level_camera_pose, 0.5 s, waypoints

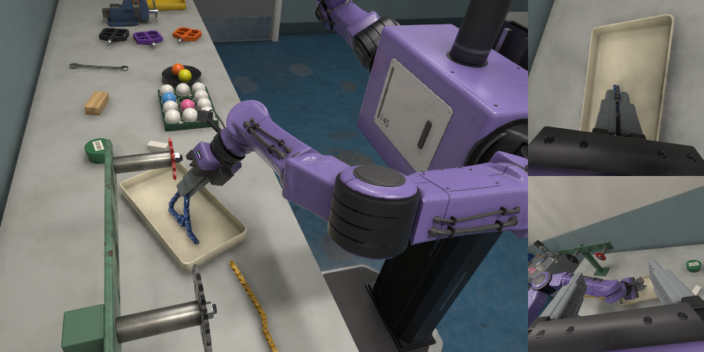R 34 198 795, -63 29 -72, -67 28 69, 94. L -119 575 614, -61 80 0, 68 52 51, 9. Base. Camera 641, 5 65 76, 100 -8 0
R508550449437529428433528569094 L470644403439580500568552551009 B500500500

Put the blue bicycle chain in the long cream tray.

L464650407437577495566557549036
